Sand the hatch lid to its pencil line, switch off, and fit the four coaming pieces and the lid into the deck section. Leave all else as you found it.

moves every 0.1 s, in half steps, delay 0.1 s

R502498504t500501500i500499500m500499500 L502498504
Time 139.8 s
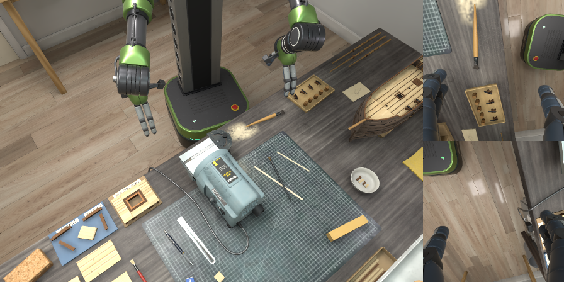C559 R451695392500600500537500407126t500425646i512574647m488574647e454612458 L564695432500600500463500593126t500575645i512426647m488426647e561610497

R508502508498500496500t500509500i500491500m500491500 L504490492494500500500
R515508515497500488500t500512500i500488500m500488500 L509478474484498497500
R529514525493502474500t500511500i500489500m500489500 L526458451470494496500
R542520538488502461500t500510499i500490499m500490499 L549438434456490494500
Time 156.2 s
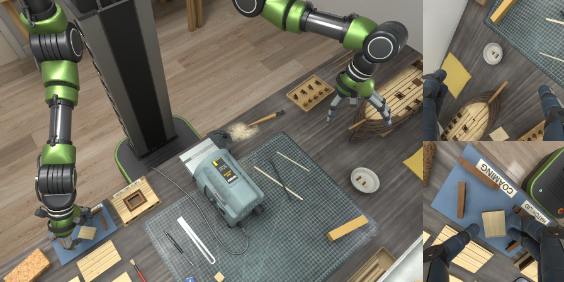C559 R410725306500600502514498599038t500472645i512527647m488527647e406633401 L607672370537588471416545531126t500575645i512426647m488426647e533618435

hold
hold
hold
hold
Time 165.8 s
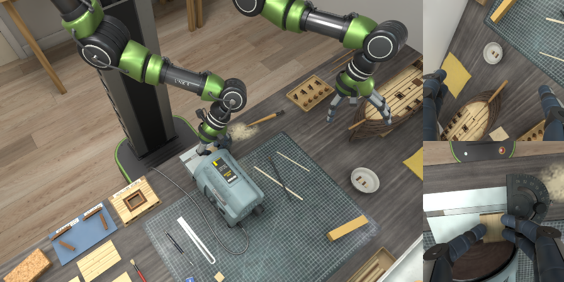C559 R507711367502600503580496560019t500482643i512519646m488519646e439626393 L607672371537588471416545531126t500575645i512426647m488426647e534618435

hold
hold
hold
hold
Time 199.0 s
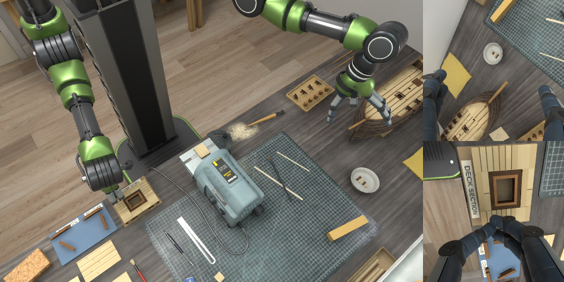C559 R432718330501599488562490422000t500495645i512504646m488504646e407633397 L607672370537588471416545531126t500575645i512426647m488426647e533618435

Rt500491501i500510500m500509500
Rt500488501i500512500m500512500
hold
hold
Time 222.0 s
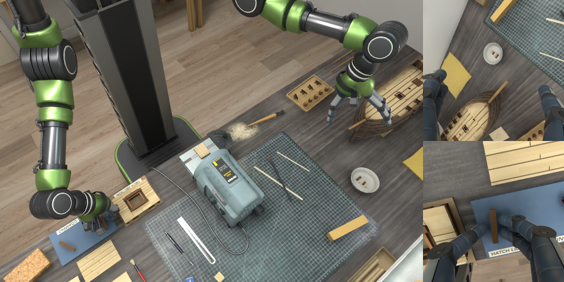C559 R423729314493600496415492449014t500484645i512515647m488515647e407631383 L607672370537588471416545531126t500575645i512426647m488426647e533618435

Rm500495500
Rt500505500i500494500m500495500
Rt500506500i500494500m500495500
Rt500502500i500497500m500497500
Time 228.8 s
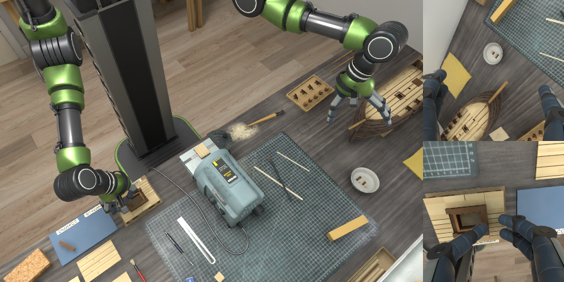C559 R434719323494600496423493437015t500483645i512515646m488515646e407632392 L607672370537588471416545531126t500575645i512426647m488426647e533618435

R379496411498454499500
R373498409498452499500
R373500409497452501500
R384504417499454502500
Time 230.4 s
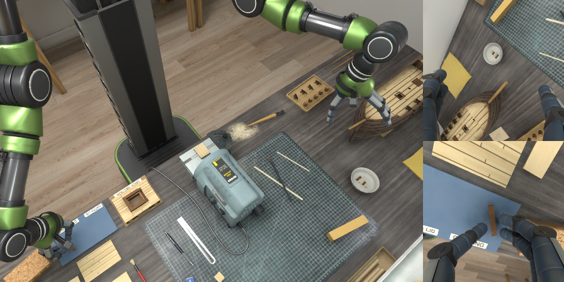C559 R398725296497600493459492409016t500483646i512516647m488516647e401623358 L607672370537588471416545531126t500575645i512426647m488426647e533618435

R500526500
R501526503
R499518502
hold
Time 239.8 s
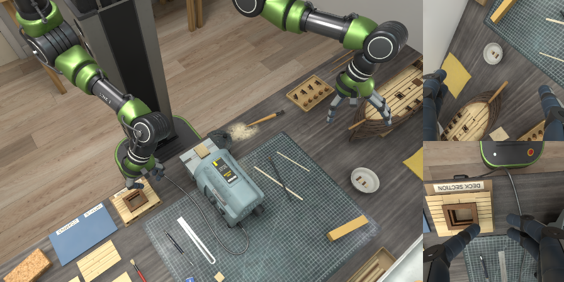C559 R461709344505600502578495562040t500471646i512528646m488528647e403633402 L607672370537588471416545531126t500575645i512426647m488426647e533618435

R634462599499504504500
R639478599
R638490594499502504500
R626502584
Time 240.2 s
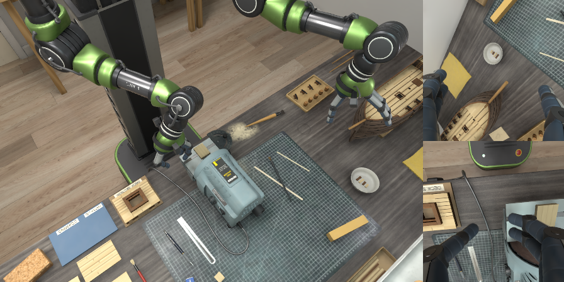C559 R482705359503600501579497561042t500470646i512529646m488529647e414632397 L607672370537588471416545531126t500575645i512426647m488426647e534618435

R605512571499502502500
R574516551
R541512530
hold
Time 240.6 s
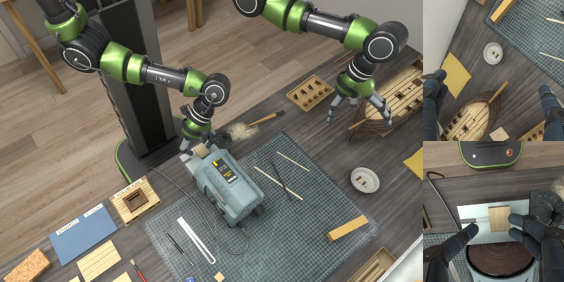C559 R497707368501600500580499560042t500470646i512529646m488529647e427630396 L607672370537588471416545531126t500575645i512426647m488426647e533618435

hold
R499498502
hold
hold
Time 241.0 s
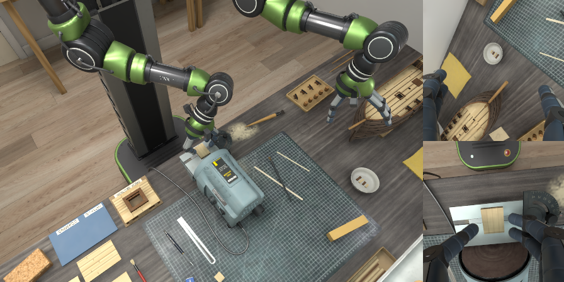C559 R497707368502600501580498560042t500470646i512529646m488529647e428630396 L607672370537588471416545531126t500575645i512426647m488426647e533618435

R500510500
R498520499
R498528499
R496528499
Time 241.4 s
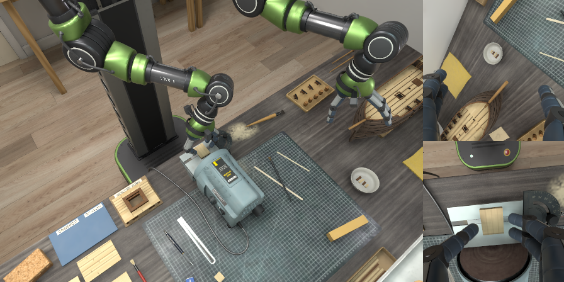C559 R497709368502600501580498560042t500470646i512529646m488529647e429630395 L607672370537588471416545531126t500575645i512426647m488426647e533618435

hold
R496510501
hold
Rt500504500i500496500m500496500
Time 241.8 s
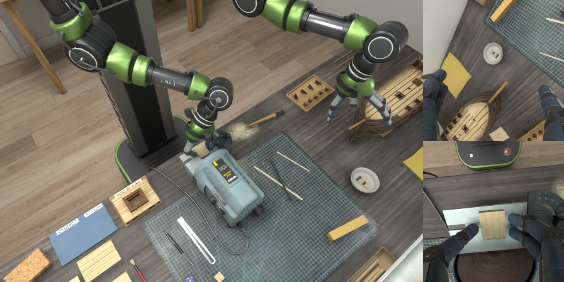C559 R497712368502600501580498560042t500470646i512529646m488529647e429630395 L607672370537588471416545531126t500575645i512426647m488426647e533618435

R497500501t500505500m500495500
Rt500505500i500495500
Rt500505500i500496500m500495500
Rt500505500i500496500m500495500
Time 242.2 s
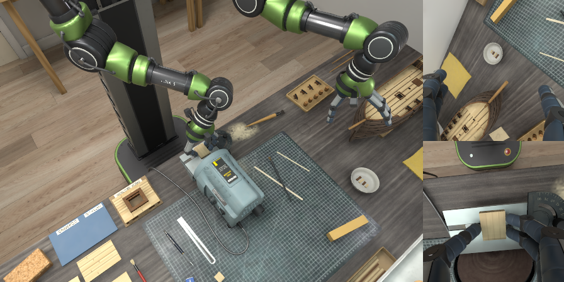C559 R497712368502600501580498560033t500475646i512524647m488524647e429630395 L607672370537588471416545531126t500575645i512426647m488426647e533618435

Rt500501500i500500501m500499500
Rt500511496i500492498m500492497
Rt500522491i500483494m500483494
Rt500529486i500477491m500477491
Rt500525489i500479493m500480493
R496506501502500501500t500520492i500485495
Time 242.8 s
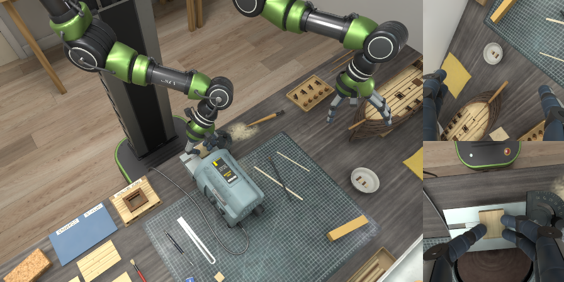C559 R498711368502600500580498560019t500482643i512518645m488519645e429630395 L607672370537588471416545531126t500575645i512426647m488426647e533618435

Rt500520491
Rt500521490i500484494m500483494
Rt500522490i500483494m500482494
hold
R494502500
R485482501499504502500
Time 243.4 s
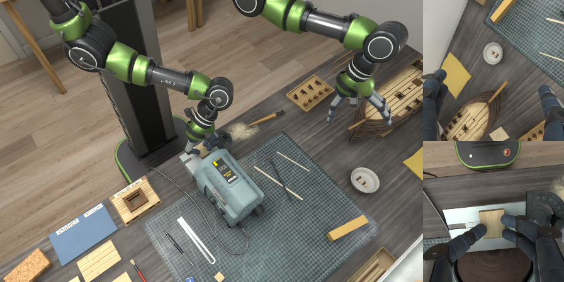C559 R498711368502600501580498560020t500482643i512519645m488519645e429630395 L607672370537588471416545531126t500575645i512426647m488426647e534618435

R471464497497512501500
R444460478495536496500
R417470457492562491500i500481492m500480492
R392488436490584484500
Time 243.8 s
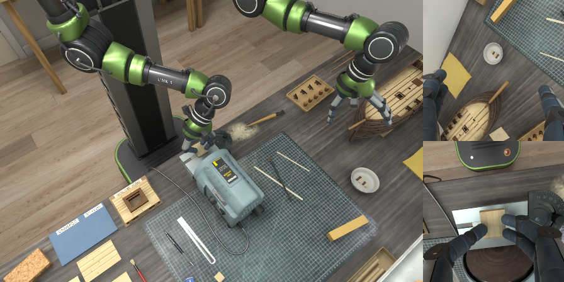C559 R493707366503600500586498552019t500483643i512519646m488520646e423631396 L607672370537588471416545531126t500575645i512426647m488426647e533618435

R379500424490596480500
R377508419490602480500
R379514418490604484500
R384520417492606491500
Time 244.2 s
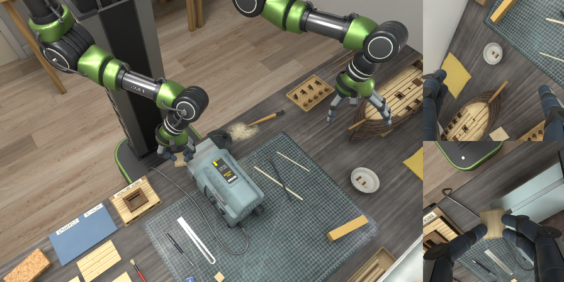C559 R475707355511599491599490504019t500483643i512519646m488520646e410633398 L607672370537588471416545531126t500575645i512426647m488426647e533618435

R390526417493606496500
R394530418496606499500
R401532420500600500500
R413532430500586500500
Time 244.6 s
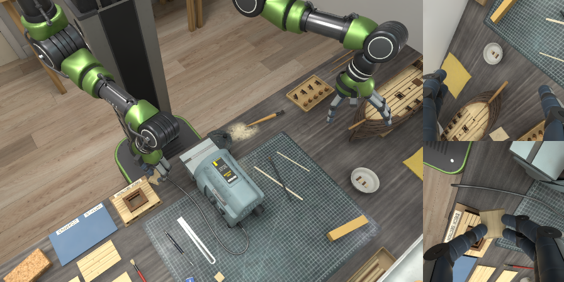C559 R459711341506598483586486450019t500483643i512519646m488520646e408633398 L607672370537588471416545531126t500575645i512426647m488426647e534618435

R428532443499570497500
R444536459499546497500
R459536470
R474528483
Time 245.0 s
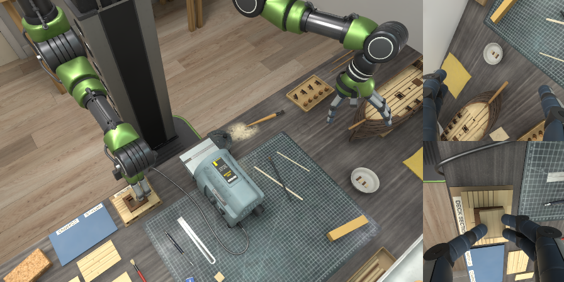C559 R448716332501598482562485423019t500483643i512519646m488520646e409633395 L607672370537588471416545531126t500575645i512426647m488426647e533618435

hold
hold
hold
hold
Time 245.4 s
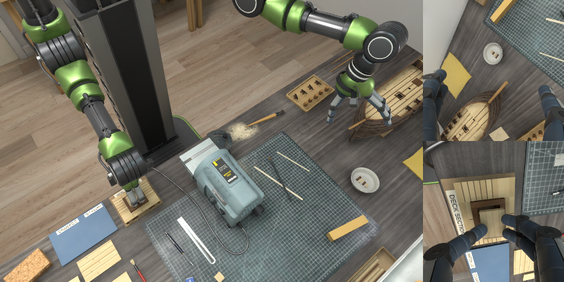C559 R445719331501598482560485422019t500483643i512519646m488520646e409633394 L607672370537588471416545531126t500575645i512426647m488426647e533618435

R497506503496500499500
R494512505494502498500
R494516505
R497514503
R499510504
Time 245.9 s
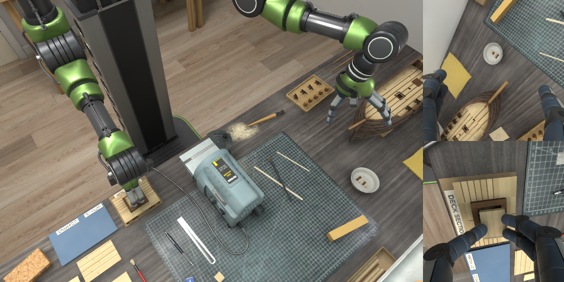C559 R445721331501598480560483422019t500483643i512519646m488520646e409633395 L607672370537588471416545531126t500575645i512426647m488426647e533618435

R500504506
hold
R499500508502500501500
R499502504508500501500
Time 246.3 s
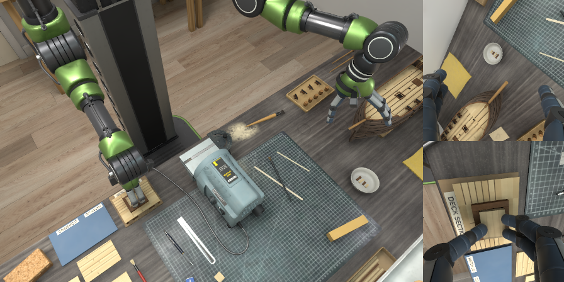C559 R445722332501598480560483422019t500483643i512519646m488520646e409633395 L607672370537588471416545531126t500575645i512426647m488426647e533618435

R499502502513500500500
R499504497515500499500
R499504497515500499500
hold
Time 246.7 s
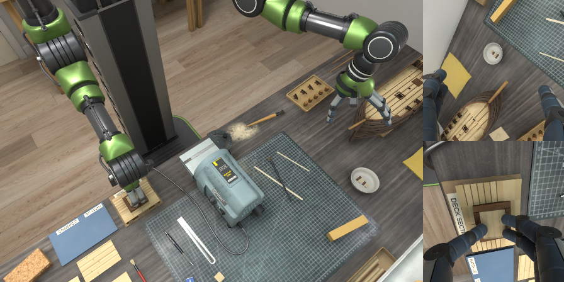C559 R445723332501599486560488421019t500483643i512519646m488520646e411632392 L607672370537588471416545531126t500575645i512426647m488426647e533618435

R498500499507500498500
hold
hold
hold
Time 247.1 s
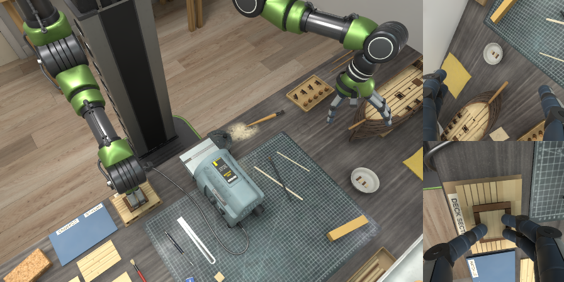C559 R445723332502599490560490420019t500483643i512519646m488520646e411632391 L607672370537588471416545531126t500575645i512426647m488426647e533618435

hold
R497500501
Ri500482492m500481492
Rt500514494i500488495m500487495
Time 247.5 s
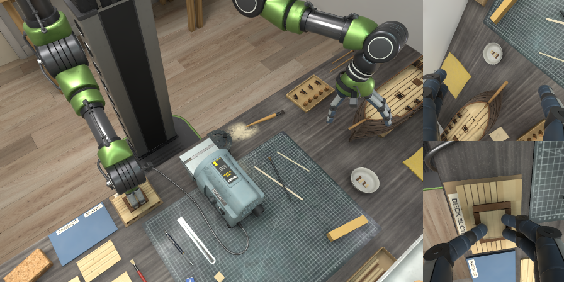C559 R445723332502599490560490420019t500483643i512519646m488520646e411632391 L607672370537588471416545531126t500575645i512426647m488426647e533618435

Rt500499500i500500499m500499499
Rt500489503i500508501m500508501
Rt500487503i500510501m500510501
Rt500487502m500510501
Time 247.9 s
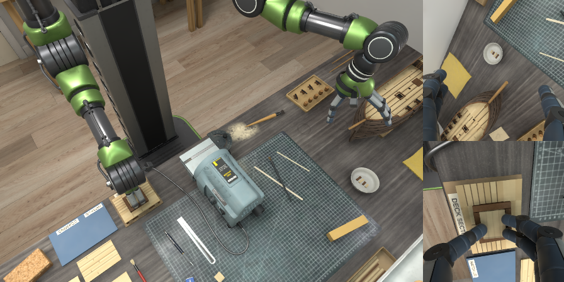C559 R445723332502599490560490420026t500479644i512522646m488522646e411632391 L607672370537588471416545531126t500575645i512426647m488426647e533618435

Rt500490501i500505500m500505500
Rt500492501i500501500m500501500
Rt500499501
hold
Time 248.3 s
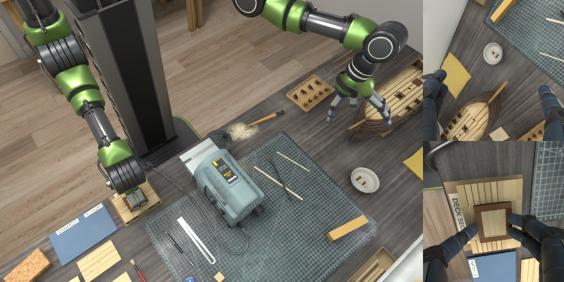C559 R445723332502599490560491420044t500468645i512529646m488529647e411632391 L607672370537588471416545531126t500575645i512426647m488426647e533618435

Rt500503500
hold
hold
R499474504
R498450506498500499500t500496500i500504500m500504500
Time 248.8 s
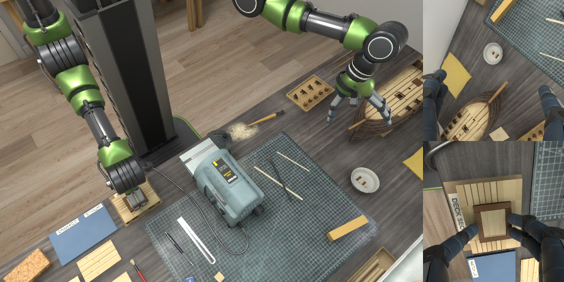C559 R445723332502599490560490420041t500470646i512528646m488529647e411632391 L607672370537588471416545531126t500575645i512426647m488426647e533618435

R498428514491500495500t500493500i500507500m500507500
R495418528483498488500
R494412546478498485500
R493408563474498481500
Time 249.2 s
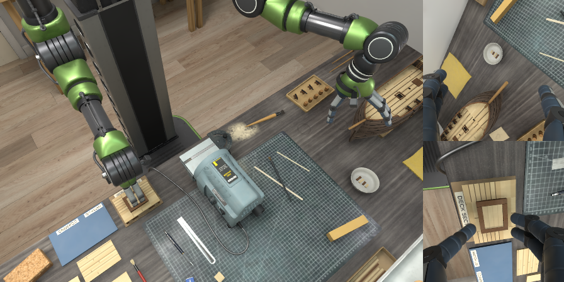C559 R445713334506599485559484421053t500464646i512534646m488534647e405633401 L607672370537588471416545531126t500575645i512426647m488426647e533618435

R494416565478500483500
R494430559483500486500
R496454539490500491500
hold
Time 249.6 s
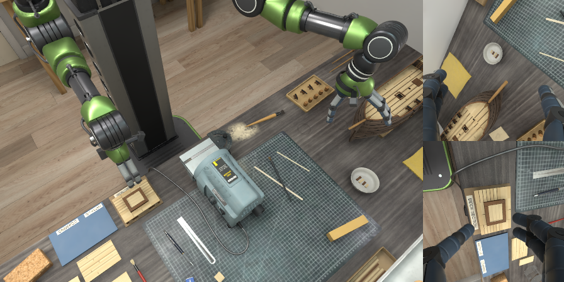C559 R444700343514596474558471424054t500464646i512535646m488535647e395631414 L607672370537588471416545531126t500575645i512426647m488426647e534618435

R498490508
R499496504
hold
hold
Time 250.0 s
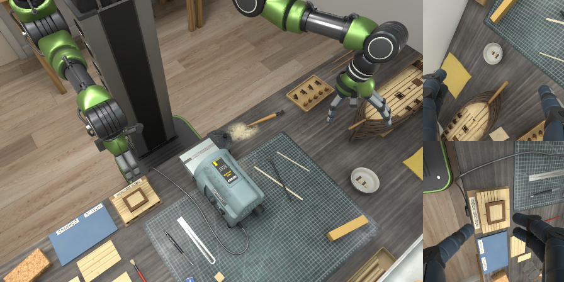C559 R444698344515595473557469424054t500464646i512535646m488535647e394631415 L607672370537588471416545531126t500575645i512426647m488426647e534618435

hold
hold
hold
R497500501
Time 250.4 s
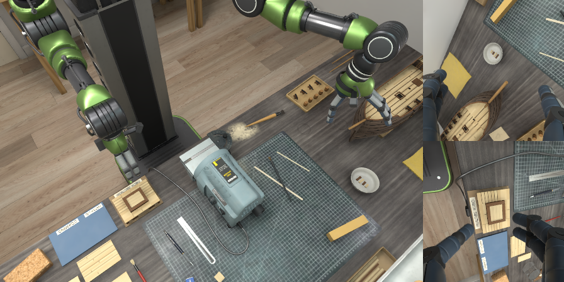C559 R444698344515595473557469424054t500464646i512535646m488535647e394631415 L607672370537588471416545531126t500575645i512426647m488426647e534618435

hold
hold
hold
hold
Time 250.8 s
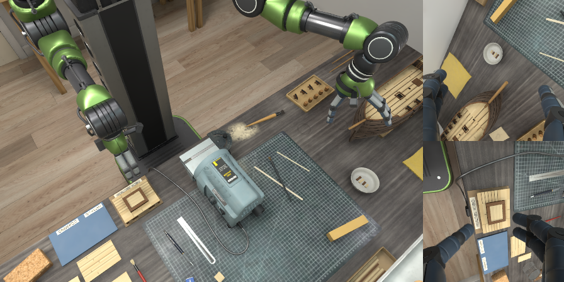C559 R444698344515595473557469424054t500464646i512535646m488535647e394631415 L607672370537588471416545531126t500575645i512426647m488426647e534618435

hold
hold
hold
hold
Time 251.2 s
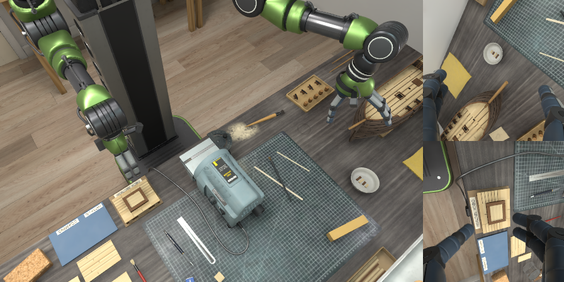C559 R444698344515595473557469424054t500464646i512535646m488535647e394631415 L607672370537588471416545531126t500575645i512426647m488426647e534618435

done
